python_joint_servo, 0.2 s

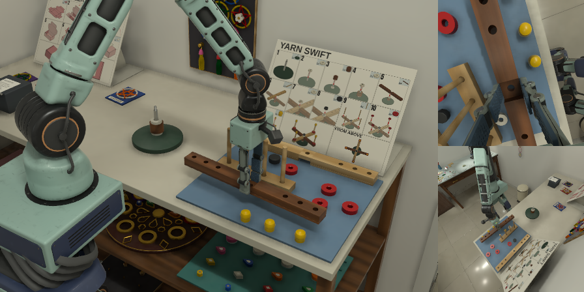R joints 23 31 -19 116 17 34 -135, 371 -271 857, 1 -1 -100, -99 13 -1, 35. Torso joints 337. Base. Camera -554 -721 1610, 73 43 -54, 50 -86 0
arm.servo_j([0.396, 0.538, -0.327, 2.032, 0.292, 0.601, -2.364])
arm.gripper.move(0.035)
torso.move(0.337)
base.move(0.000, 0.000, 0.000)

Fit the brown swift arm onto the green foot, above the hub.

arm.servo_j([0.257, 0.457, -0.376, 2.116, 0.287, 0.610, -2.138])
arm.gripper.move(0.027)
